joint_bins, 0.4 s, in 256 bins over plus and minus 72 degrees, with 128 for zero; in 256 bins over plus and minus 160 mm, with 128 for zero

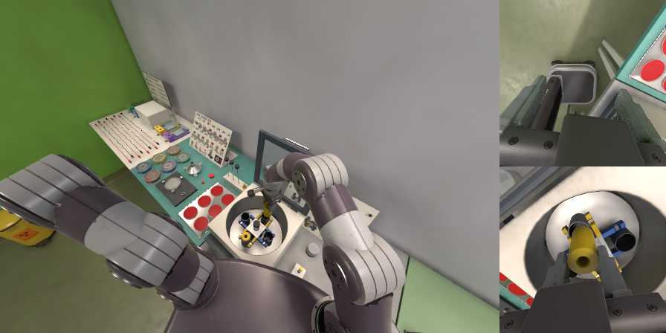R joints -32 35 24 85 0 37 80, 427 42 1043, -1 -1 -100, -74 -68 1, 39. L joints 82 5 40 110 0 23 -2, 102 486 1067, 0 1 -100, 98 -18 0, 94. Torso joints 857. Base. Camera 19 24 1733, 66 18 -73, 26 -97 0

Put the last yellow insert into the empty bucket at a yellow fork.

127 133 128 124 128 128 129 96 128 128 128 128 128 128 128 255 128 128 128 128
